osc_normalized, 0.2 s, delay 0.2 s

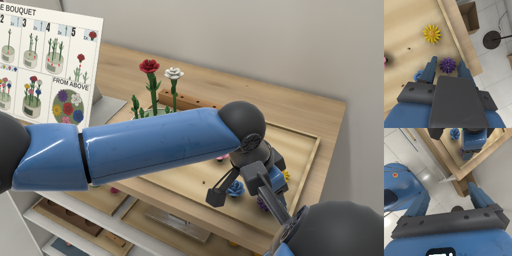R 332 -196 985, 44 19 -88, 84 -42 34, 94. L 510 -131 881, 32 -22 -92, -56 -83 0, 53. Base. Camera 90 -211 1375, 67 40 -62, 51 -86 -1

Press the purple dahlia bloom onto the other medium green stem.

[0.000, 0.000, 0.000, 0.000, 0.000, 0.000, -1.00, 0.002, 0.002, -0.003, 0.003, 0.003, 0.001, 0.35, 0.000, 0.000, 0.000]
